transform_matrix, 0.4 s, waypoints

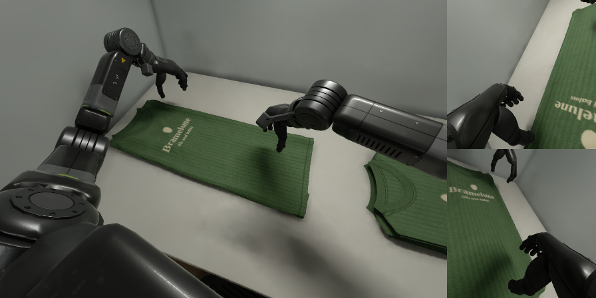R 492 141 107, 0 -1 -100, 68 74 0, 67, tips 15 6 124, 21 88 125, 4 88 125, -13 88 121, -28 90 109. L 522 537 107, 4 9 -100, -91 41 0, 67, tips 15 -6 125, 21 -88 126, 4 -88 125, -12 -88 122, -28 -90 109. Base. Head 31 49. Camera 86 44 558, 52 34 -78, 52 -85 -3
right matrix: -0.737 0.676 0.004 0.492 0.676 0.737 -0.006 0.141 -0.007 -0.002 -1.000 0.107; gripper: 0.067; thumb: 0.015 0.006 0.124; index: 0.021 0.088 0.125; middle: 0.004 0.088 0.125; ring: -0.013 0.088 0.121; little: -0.028 0.090 0.109
left matrix: -0.411 -0.910 0.042 0.522 -0.906 0.414 0.089 0.537 -0.098 -0.001 -0.995 0.107; gripper: 0.067; thumb: 0.015 -0.006 0.125; index: 0.021 -0.088 0.126; middle: 0.004 -0.088 0.125; ring: -0.012 -0.088 0.122; little: -0.028 -0.090 0.109
base: 0.000 0.000 0.000
head: 0.550 0.851

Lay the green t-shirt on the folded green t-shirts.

right matrix: -0.961 0.278 0.000 0.402 0.278 0.960 0.019 0.220 0.005 0.018 -1.000 0.098; little: -0.028 0.089 0.109
left matrix: -0.771 -0.631 0.088 0.542 -0.631 0.775 0.028 0.441 -0.086 -0.034 -0.996 0.100; little: -0.027 -0.090 0.109
